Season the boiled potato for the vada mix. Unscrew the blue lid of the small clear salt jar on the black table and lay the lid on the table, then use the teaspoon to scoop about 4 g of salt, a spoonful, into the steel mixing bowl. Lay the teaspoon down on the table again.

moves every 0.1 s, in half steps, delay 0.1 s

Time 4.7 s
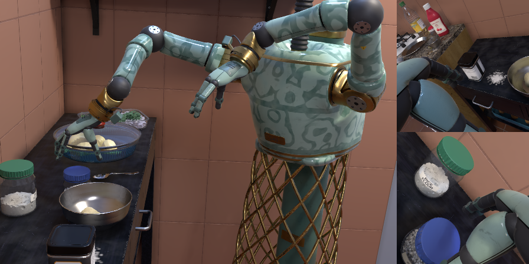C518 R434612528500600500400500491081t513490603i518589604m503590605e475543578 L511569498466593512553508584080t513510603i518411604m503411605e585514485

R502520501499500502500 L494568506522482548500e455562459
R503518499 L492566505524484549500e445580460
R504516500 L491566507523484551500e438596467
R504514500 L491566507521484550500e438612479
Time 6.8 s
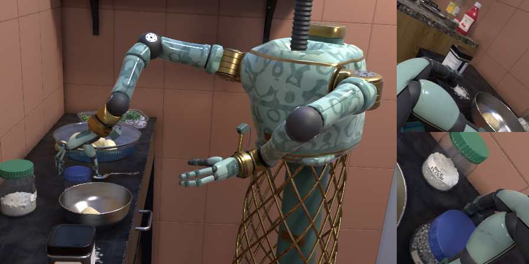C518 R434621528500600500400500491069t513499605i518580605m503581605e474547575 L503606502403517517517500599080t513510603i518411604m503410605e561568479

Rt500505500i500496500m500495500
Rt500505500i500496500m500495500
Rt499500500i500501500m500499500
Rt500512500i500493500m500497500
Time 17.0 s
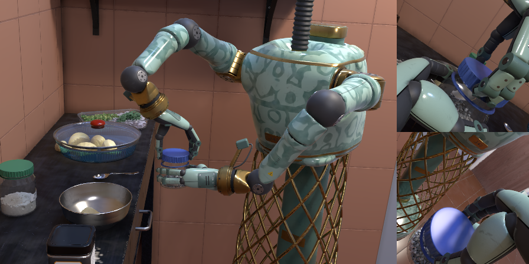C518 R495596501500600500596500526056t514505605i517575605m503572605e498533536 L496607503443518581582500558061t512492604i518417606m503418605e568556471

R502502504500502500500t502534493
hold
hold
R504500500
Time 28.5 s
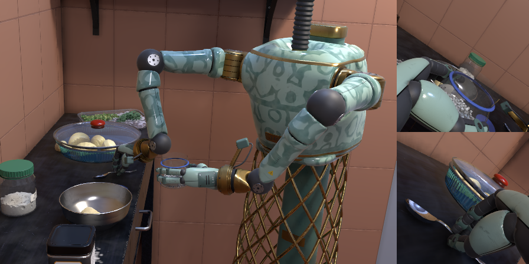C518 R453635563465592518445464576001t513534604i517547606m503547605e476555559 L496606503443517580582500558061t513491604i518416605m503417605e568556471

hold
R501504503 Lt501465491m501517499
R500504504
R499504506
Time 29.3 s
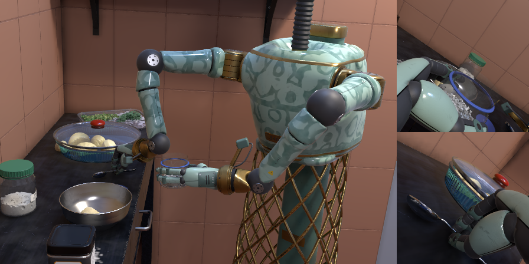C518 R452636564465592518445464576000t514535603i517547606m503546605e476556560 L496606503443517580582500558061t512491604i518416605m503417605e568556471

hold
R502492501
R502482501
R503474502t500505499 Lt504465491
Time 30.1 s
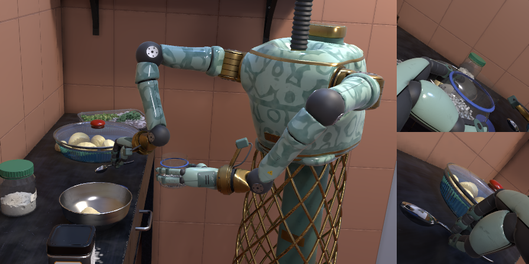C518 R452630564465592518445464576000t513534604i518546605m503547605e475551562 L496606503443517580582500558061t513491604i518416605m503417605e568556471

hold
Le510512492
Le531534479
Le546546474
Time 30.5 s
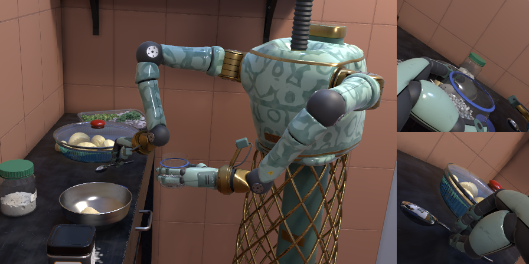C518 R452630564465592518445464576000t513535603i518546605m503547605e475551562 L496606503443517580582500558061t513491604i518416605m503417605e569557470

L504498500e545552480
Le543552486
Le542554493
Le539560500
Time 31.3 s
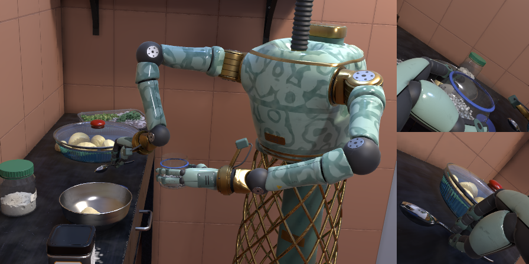C518 R452630564465592518445464576000t513535603i518545605m503547605e475551562 L496606503443518580582500558061t513491604i518416605m503417605e588580466

Le514540520
Le507526516
hold
Le498504503
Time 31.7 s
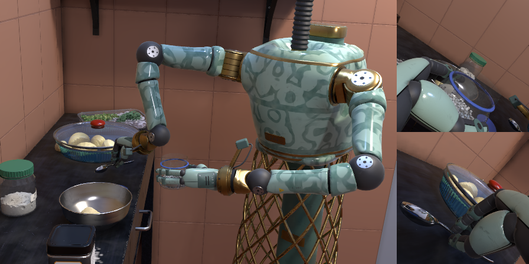C518 R452630564465592518445464576000t513535603i518546605m503547605e475551562 L496606503443518580582499558061t513491604i518416605m503417605e592589470

hold
hold
L503498502
Le496500502
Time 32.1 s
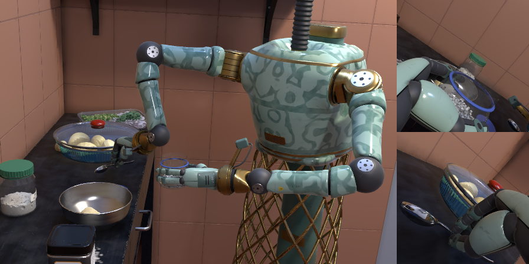C518 R452630564465592518445464576000t513535603i518546605m503547605e475551562 L496606503443517580582500558061t513491604i518416605m503417605e593590471

R502494501
R503474499500496500500 L505494496491496495500e503500499
R505454496502492501500e501468517 L506490487483492490500e506492494
R504454489501482503500 L505488480479486485500e503482488
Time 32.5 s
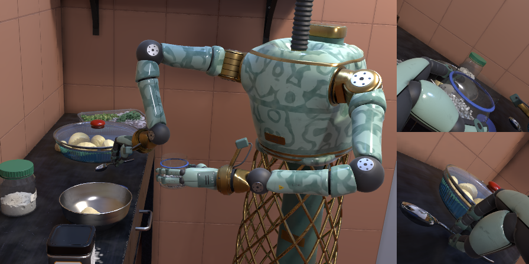C518 R452628564465592518444464575000t513535603i518546605m503547605e475549563 L496606503444520580582500558061t513491604i518416605m503417605e593590471

R506464483500474504500 L503488479480486486500e498476485
R506474475501466505500 L505490480480490486500e494476487
R504484470503458507500 L504492481479490485500e493476489
R504488470503456507500t502508497 L504492481479490485500
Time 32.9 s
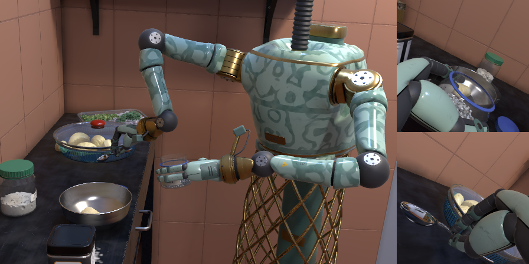C518 R453620560460591511432462563000t513535603i518546605m503547605e476543565 L496604498440538570576500565061t513491604i518416605m503417605e594586468

R506488471500456507500 L504492481480490486500
R506486471500456507500 L503492483480490486500
R506486471501456505500 L503490483480490486500
R504488470501456505500 L503490483480490486500
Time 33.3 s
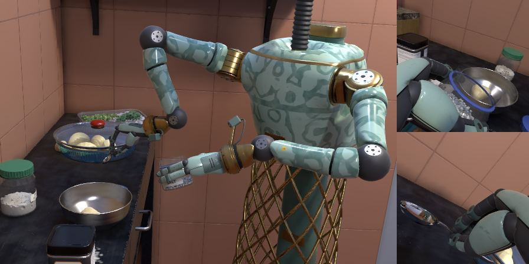C518 R453617553454589497417458536000t513535603i518546605m503547605e478540563 L496603493440555558571502571061t513491604i518416605m503417605e592581466

R504488470500454507500 L503492483480490486500
R506488471500454507500 L503492483479490485500
R504488470500456507500 L503492483479490485500
R504486470501456505500 L503492483479490488500
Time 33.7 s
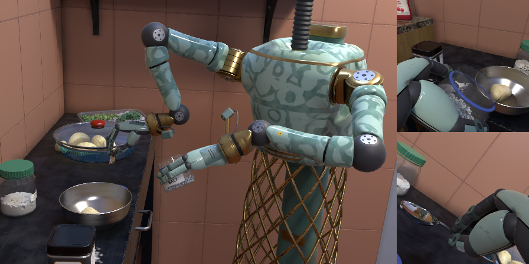C518 R453614546453586482412453506000t513535603i518546605m503547605e479538561 L497602489443570544565506575061t513491604i518416605m503417605e588575465

R504486470503456507500 L503492483480490486500
R505486468502456508500 L504492481479490485500
R503486467498458511500 L502492480479490485500
R507482465493464515500 L501492482480490486500
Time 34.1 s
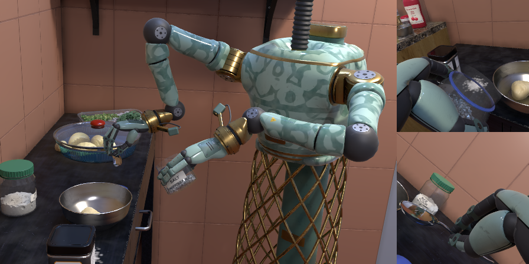C518 R454612538457585468417449476000t513535603i518546605m503547605e480535561 L497601484449581528560511579061t513491604i518416605m503417605e584570465

R513480459489470519500 L502492485480492486500
R519476453483476525500 L502492489482494487500
R521472450479480532500 L502492492485494486500
R522470448475484534500i499491497m501496498 L502494497487496487500
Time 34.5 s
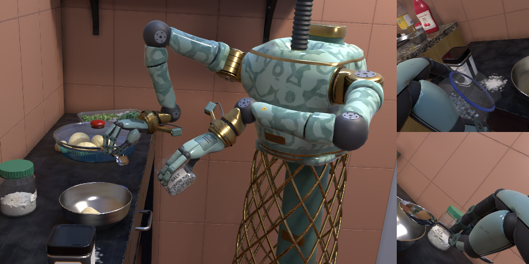C518 R455607528455575452433436462000t513535603i518546605m503547605e480538558 L497600480457589512557516580061t513491604i518416605m503417605e578566466

R523472446473484533500t501509497i499491496e497542477 L502494501489500487500
R523472446473484533500e496544488 L500492504491500488500
R523472446473484533500e490546505 L500492504491500488500
R522474448473486533500e485550521 L501494503491500488500
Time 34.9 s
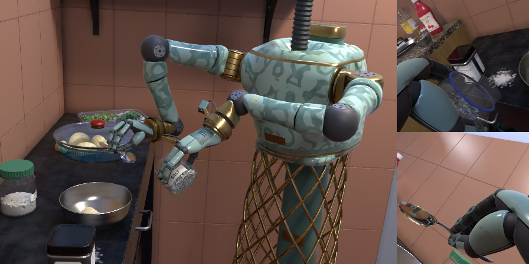C518 R460600516446551433457415470000t513535603i517545605m504546605e479547554 L496598479466594504557518580061t513491604i518416605m503417605e574562468

R524476452475488534500e485554526 L501492503488500488500
R529478456477490530500 L501492503488500488500
R534484462477490526500e497558512 L501494503491500488500
R540490465478492522500e500560512 L502496504491500488500
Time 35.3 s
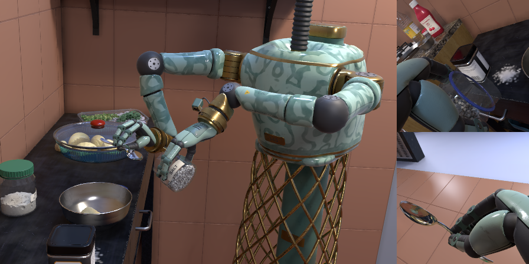C518 R464594504443523421481403485000t513535603i517545605m504547605e477558557 L496597480475597496559518578061t513491604i518416605m503417605e569559470

R538492472479496520500e507558504 L502494504491500488500
R526496483487496513500e507538500
R512498496 L502496501498500499500
hold
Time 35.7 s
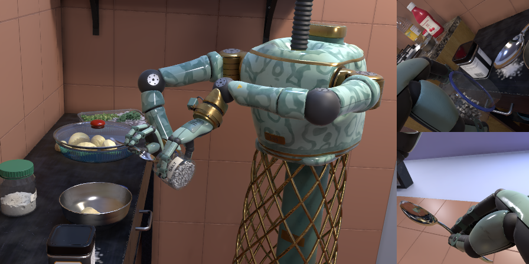C518 R471592498444504417495400499000t513535603i517545605m504547605e477569558 L496596480484598491561518578061t513491604i518416605m503417605e566556473

hold
hold
hold
L504500500
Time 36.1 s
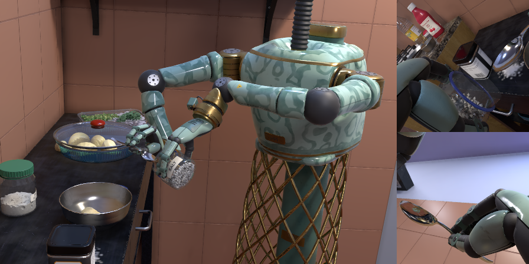C518 R471592498444504417496400499000t513535603i517545605m504547605e477569558 L496596480483598490561518578061t513491604i518416605m503417605e566556473

hold
hold
hold
hold
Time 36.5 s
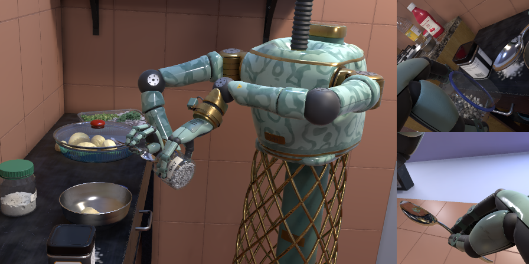C518 R471592498444504417496400498000t513535603i517545605m504547605e477569559 L496596480483598490561518577061t513491604i518416605m503417605e566556473

hold
hold
hold
R513500494501500505500e502510501 L503500499498500496500
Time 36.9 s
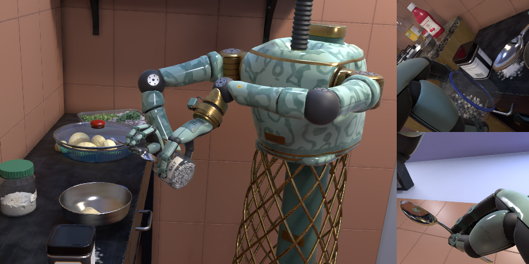C518 R471592498444504417496400498000t513535603i517545605m504547605e477569559 L496596480483598490561518578061t513491604i518416605m503417605e566556473

R523502486504498509500e503514499 L502498501496500495500
R526502483505496510500e504514498 L503498502496500495500
R526502483507496509500e504508493 L503498502
R525498485507498509500e504504493 L503498502497500498500
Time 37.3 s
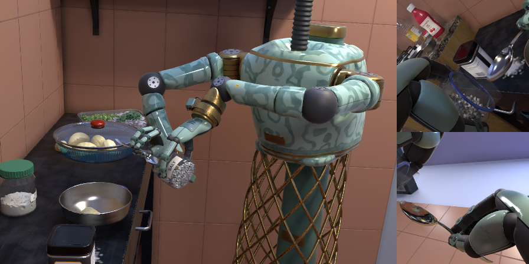C518 R475592495445503416501400496000t513535603i517545605m504547605e478571558 L496596480487598488561518577061t513491604i518416605m503417605e565556474

R523496486505498510500e503504495 L503498502497500498500
R522498487505498510500e503504495
R521502489505498508500e504506493 L503500502499500497500
R518504490502498501500e506514494
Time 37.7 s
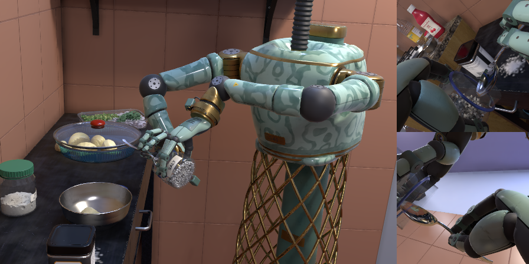C518 R479592492446503416508401491000t513535603i517545605m504547605e478571557 L496596480488598486561518577061t513491604i518416605m503417605e564555474

R515508490499500497500e508520495 L503498502498500499500
R514510492496500495500e510524495 L502498501498500499500
R514508492492500493500e510522495 L503498499498500499500
R513510494489500487500e514532497 L504498500498500496500
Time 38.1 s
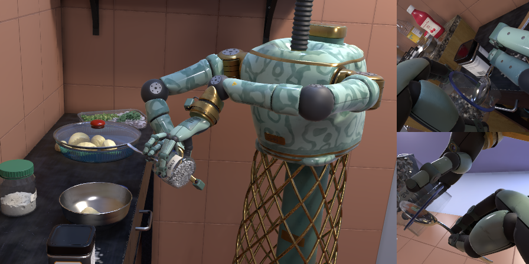C518 R482594489446503416507401492000t513535603i517545605m504547605e480575556 L496596480490598485562518577061t513491604i518416605m503417605e564555475

R512514496485498482500e516538500 L503498502496500495500
R509514496485500479500e520540502 L502498504496500495500
R508512498485500479500e520538502 L501496503496500495500
R507508500485500482500e516530500 L501494503493500491500
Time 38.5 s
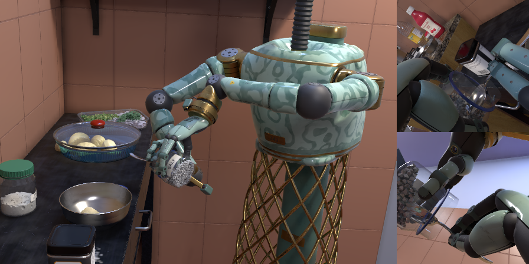C518 R484597488447501415494400502000t513535603i517545605m504546605e483583556 L496596480493598483562518576061t513491604i518416605m503417605e562554476

R504506500488500486500e513522501 L500494504491500488500
R502504501488500486500 L500494504489500487500
R502504501489500484500e513522506 L500494504488500486500
R503502502491500488500 L500496504490500489500
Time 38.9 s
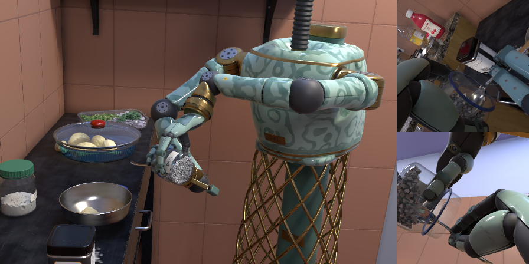C518 R484598488447499415481403513000t513535603i517546605m504546605e486588557 L495595480501597477564517575061t513491604i518416605m503417605e559552480

R503502502493500491500e509516505 L500498504493500491500
R503500499496498495500
Rt502509497i500491497m500495497e506508506
R503498502498500499500 Lt503463489i499525501
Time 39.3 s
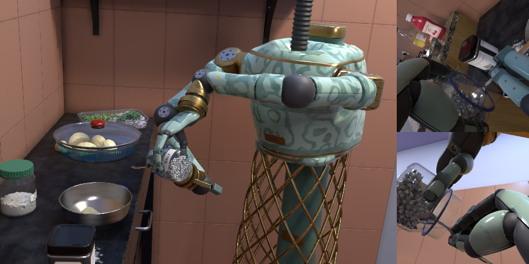C518 R484599488447499415474405518000t513535603i517546605m504546605e488591558 L495594481508596472565517574061t513491604i518416605m503417605e556552483

R503500502 L504498500
R504498500497500498500e504510505
R503498499498500496500e506512506 L504500500501500503500
R502496501498500496500 L504500500502500504500
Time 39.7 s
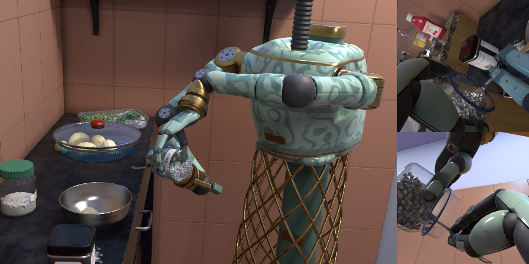C518 R484599488447498415472406519000t514535604i518545606m504546604e489593560 L495594481508596472565517574060t513491604i518418605m503418605e556551483

R503494502498500496500 L504500500502500504500
R503496502498500496500 L505500499504500505500
R502496501497500498500 L505500499504500505500
R502494501497500498500 L505502499505500508500
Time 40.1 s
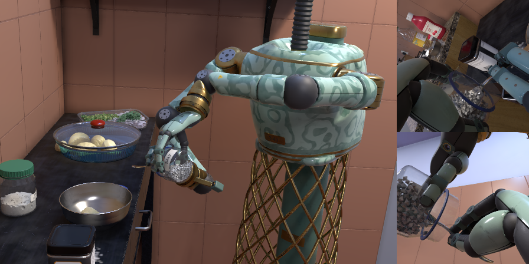C518 R484598488447499415469407521000t514535604i518545606m504546604e489594560 L495594481505596474564517575060t513491604i518418605m503418605e557552482

L507502500507500509500
R502494501 L507502500507500509500
L508502498508500510500
R503496502 L507502497508500510500
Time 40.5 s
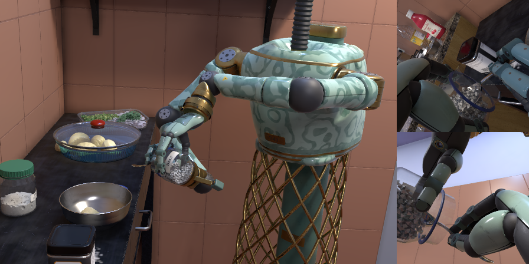C518 R484597488447498415468408522000t514535604i518545606m504546604e489593560 L495595480499598478563517575060t513491604i518418605m503418605e560552479

L505502499507500511500
R501498503502500501500 L507502500507500509500
R497500505 L507502500505500508500
R492500509501500503500 L505502499505500508500
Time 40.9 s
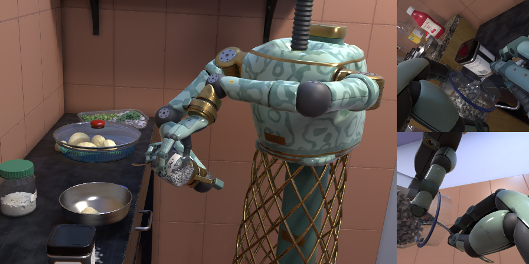C518 R484597488447498415468408522000t514535604i518545606m504546604e488593561 L496596480492598484562518576060t513491604i518418605m503418605e563554476

R487500513501500503500 L504502500504500505500
R484500516501500503500m500496498 L504502500504500505500
R480498518 L504502500504500505500
R476498521502502501500 L505500499504500505500e506512494
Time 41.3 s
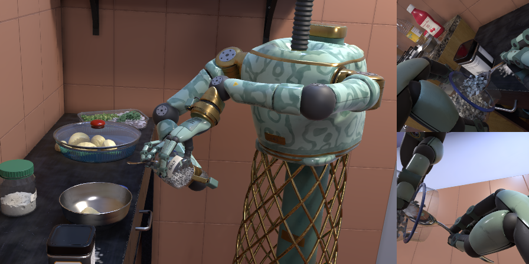C518 R480597491447498415470407521000t514535604i518545606m504546604e487592563 L496596480488598487561518577060t513491604i518418605m503418605e564554474

R478498522503502502500 L505500499502500504500
R487498513 L504500500501500503500
hold
hold
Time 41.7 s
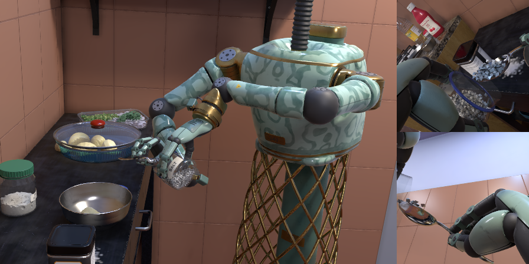C518 R475597495446499416471406520000t514535604i518545606m504546604e484590567 L496596480485598489561518577060t513491604i518418605m503418605e566556473

hold
hold
R497500505
R490498513
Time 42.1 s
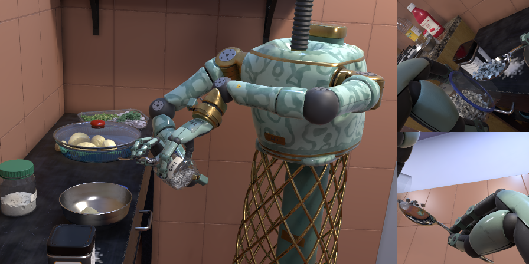C518 R475597495446499416471406520000t514535604i518545606m504546604e484590567 L496596480485598489561518577060t513491604i518418605m503418605e566556473

R482498517
R479498520 L504500500502500501500
R474498524499500502500 L509504496507500509500
R471500525 L514506492513500517500
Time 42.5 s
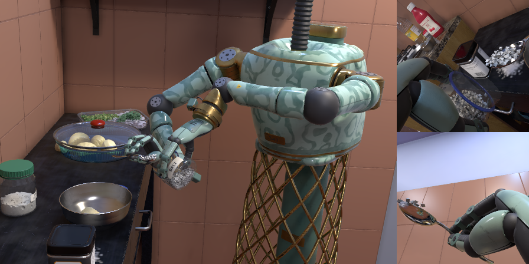C518 R470597499446499416471406520000t514535604i518545606m504546604e482588570 L496597480484598490561518578060t513491604i518418605m503418605e566556473

R468502523500504500500 L518508490515500521500
R466502522500508500500 L518508490515500521500
R463506519500512500500 L515508490515500521500
R456510518500518500500e505508503 L513508494516500519500
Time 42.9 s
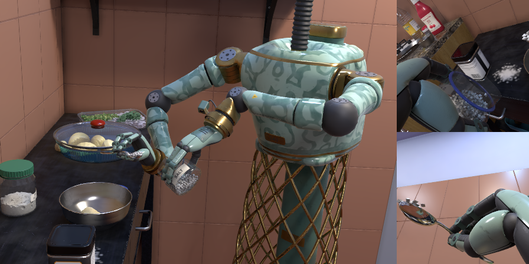C518 R462598504443498418472406521000t514535604i518545606m504546604e481586574 L499598478469595501558518580060t513491604i518418605m503418605e574560468

R456512515500522500500 L513506498517502518500
R458514515500522500500 L511504502517506518500
R464514509500522500500 L507504504517508518500
R470514507500520500500 L505504508518508516500
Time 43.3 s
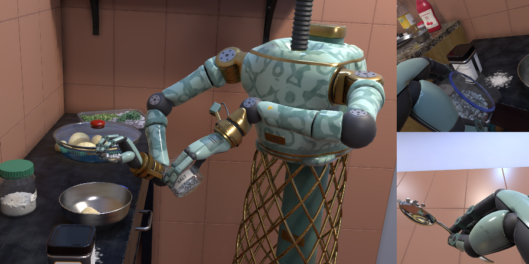C518 R452601507431498427476406525000t514535604i518545606m504546604e482588574 L500600478457589515558515580060t513491604i518418605m503418605e582564464

R480514506500514500500 L504504509518508516500e525526497
R488512504500510500500t502510496m500497499 L505502510517508515500e525522497
R496506502 L506500506509506508500e515510498
L503500502503502502500e502506501
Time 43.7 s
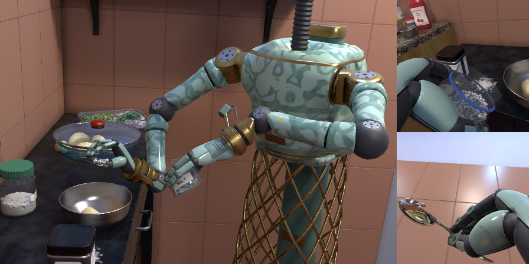C518 R447604508425498434479406527000t514535603i518545606m504547605e484590571 L500600480449581529561511578060t513491604i518418605m503418605e588569463

hold
hold
hold
R503498499
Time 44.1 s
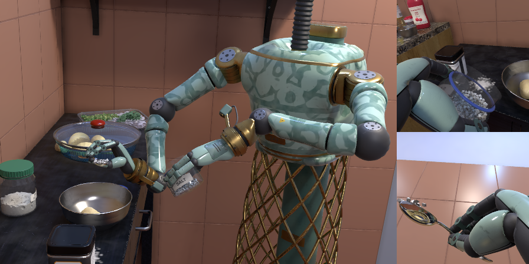C518 R447604508424498435478406527000t514535603i518545606m503547605e484590571 L500600480449581529562511578060t513491604i518418605m503418605e589569463

hold
L504500500502500501500
R503502502504500498500 L505502503508504507500
R502506501509498493500 L505502508513508513500
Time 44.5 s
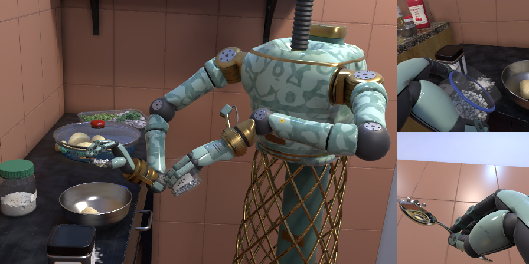C518 R447604508424499434478406527000t514535603i518545606m503547605e484590570 L500600480448580531562510578060t513491604i518418605m503418605e589570463

R503506499515498490500 L504502509517510515500
R502502501519498488500 L505504510518510516500
R502502501523496486500 L507504509518508516500
R502502501526496483500 L505504508518508516500
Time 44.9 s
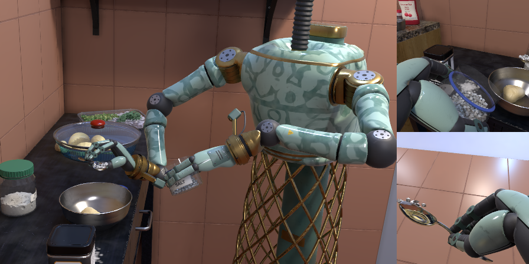C518 R446606508426513434470406515000t514535603i518545606m503547605e482588574 L500601483442569544566508574060t513491604i518418605m503418605e594573463

R500500500527498482500 L504504509518508516500
R500500500527498482500 L504504509518508516500
R503502499527498482500 L504506509518510516500
R503502499527500482500 L505506510518510516500
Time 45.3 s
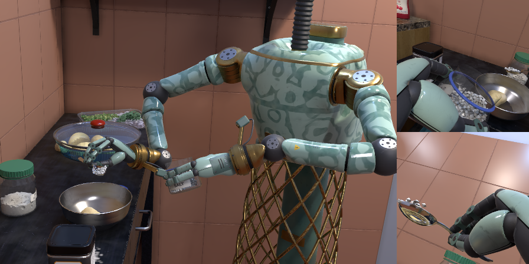C518 R446607508431537438457410495000t514535603i518545606m503547605e478581580 L500601485438554557570505571060t513491604i518418605m503418605e598577464

R501500498529500483500e493480515 L505504510518508516500
R500500496530500481500 L504504509520508514500
R502500497531502479500 L503504511520510514500
R502500497531504479500 L503504511518510516500
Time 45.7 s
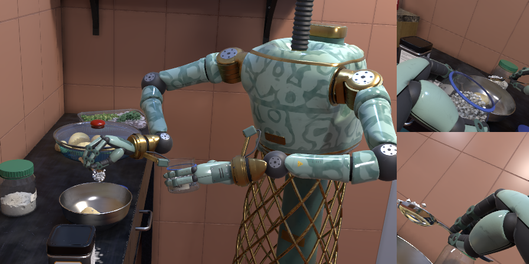C518 R446609508438560449444421476000t514535603i518545606m503547605e477576584 L501602487437538568575504567060t513491604i518418605m503418605e600580465

R500500496530504478500 L504504509518508516500
R499500497529504480500 L504506512518508516500
R501498498527504482500 L504506512518510516500
R502498497526506480500t502508497i498490496m500495498 L503504511517510515500
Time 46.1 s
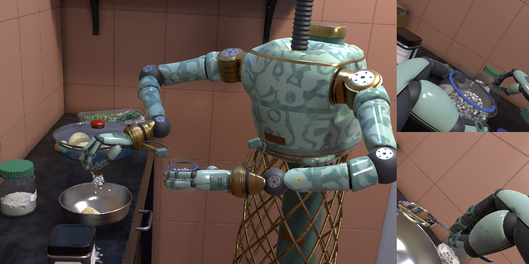C518 R446610507448578467432438461000t514535603i518546606m503547605e475570583 L501603489439520577579504562060t513491604i518418605m503418605e599582466

R502500497525506482500
R500500496525506482500 L502500504
R500498496525508482500
R502498497524508484500e499494467 L505498503502500501500
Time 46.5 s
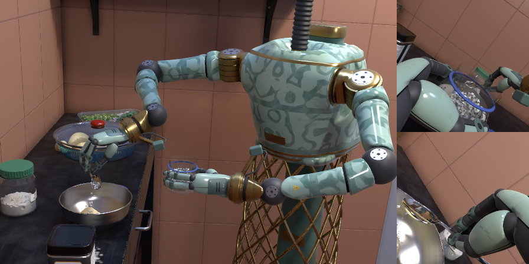C518 R446610507459590485422457455000t514534603i517545606m503545605e474566579 L501603490441512580580504559060t513491604i518418605m503418605e597583466

R502498497521508485500
R502498497521508485500
R501496498521508485500
R501496498518506485500
